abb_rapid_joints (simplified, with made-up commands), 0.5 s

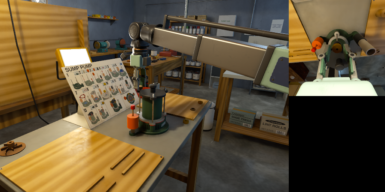R joints 15 99 167 166 0 -99 -11, 808 -199 184, 0 0 -100, -6 -100 0, 37. Torso joints 666. Base. Camera 372 487 406, 49 -81 -32, -86 -52 2
MoveAbsJ [14.6,99.1,166.5,166.5,-0.2,-98.8,-11.0], v10, fine, tool0;
g_MoveTo 37.1;
Set_torso [666.5];
Set_base [0.0,0.0,0.0];

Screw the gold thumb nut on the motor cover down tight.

MoveAbsJ [14.7,99.1,166.5,166.4,0.0,-98.9,-82.5], v10, fine, tool0;
